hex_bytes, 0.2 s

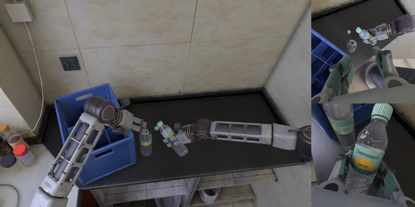R 95 967 612, -58 77 27, 52 10 85, 55. L -74 712 498, 41 86 29, 91 -36 -21, 60. Camera 1088, 1 75 67, 100 -1 0

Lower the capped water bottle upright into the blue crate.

83B8507C985E9AE79D89590D8FA95487071396C773
